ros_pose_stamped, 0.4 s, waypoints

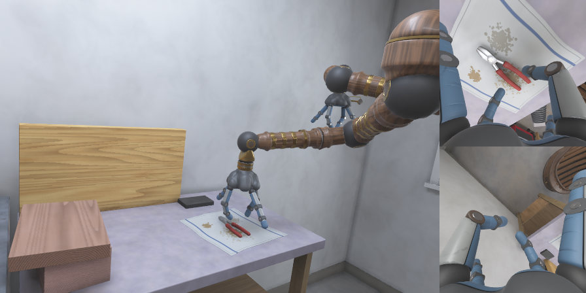R 715 -403 1299, 0 0 -100, 0 100 0, 32, tips 0 -29 176, 141 0 162, 0 22 175, -141 0 162. L 590 291 951, 0 0 -100, -2 -100 0, 62, tips 0 41 179, 145 0 158, 0 -40 179, -146 0 157. Camera -236 1004 1385, 80 -57 -16, -56 -82 11
right_pose: {position: {x: 0.7155, y: -0.4032, z: 1.2990}, orientation: {x: 0.001, y: -1.000, z: 0.000, w: 0.001}}
right_gripper: {position: 0.0318}
right_thumb: {thumb_x: 0.0000, thumb_y: -0.0291, thumb_z: 0.1757}
right_index: {index_x: 0.1408, index_y: 0.0000, index_z: 0.1623}
right_middle: {middle_x: 0.0000, middle_y: 0.0223, middle_z: 0.1745}
right_ring: {ring_x: -0.1408, ring_y: 0.0000, ring_z: 0.1623}
left_pose: {position: {x: 0.5904, y: 0.2909, z: 0.9506}, orientation: {x: -1.000, y: 0.011, z: 0.001, w: 0.002}}
left_gripper: {position: 0.0616}
left_thumb: {thumb_x: 0.0000, thumb_y: 0.0408, thumb_z: 0.1788}
left_index: {index_x: 0.1455, index_y: 0.0000, index_z: 0.1581}
left_middle: {middle_x: 0.0000, middle_y: -0.0404, middle_z: 0.1789}
left_ring: {ring_x: -0.1461, ring_y: 0.0000, ring_z: 0.1573}

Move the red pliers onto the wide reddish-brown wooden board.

right_pose: {position: {x: 0.7154, y: -0.4031, z: 1.2993}, orientation: {x: 0.000, y: -1.000, z: 0.001, w: 0.001}}
right_gripper: {position: 0.0453}
right_thumb: {thumb_x: 0.0000, thumb_y: -0.0329, thumb_z: 0.1784}
right_index: {index_x: 0.1457, index_y: 0.0000, index_z: 0.1575}
right_middle: {middle_x: 0.0000, middle_y: 0.0325, middle_z: 0.1791}
right_ring: {ring_x: -0.1457, ring_y: 0.0000, ring_z: 0.1575}
left_pose: {position: {x: 0.5911, y: 0.2906, z: 0.9513}, orientation: {x: -1.000, y: 0.011, z: 0.000, w: 0.001}}
left_gripper: {position: 0.0618}
left_index: {index_x: 0.1468, index_y: 0.0000, index_z: 0.1576}
left_middle: {middle_x: 0.0000, middle_y: -0.0406, middle_z: 0.1784}
left_ring: {ring_x: -0.1455, ring_y: 0.0000, ring_z: 0.1570}
